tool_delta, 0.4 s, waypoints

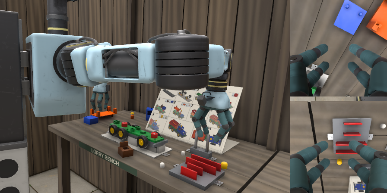R 211 229 677, 0 100 0, -74 0 67, 34, tips 18 -25 131, 19 25 131, -19 25 131, -19 -25 131. L -228 285 1212, -5 100 2, 29 0 96, 34, tips 19 25 131, 19 -25 131, -19 -26 132, -19 25 131. Base. Camera 389, 1 18 98, 100 -4 0

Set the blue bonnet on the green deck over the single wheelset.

R500500500500500500501i500500500m500500500r500499501 L555519511502496397499t500500500i500500500m500500500r500500500 B500500500
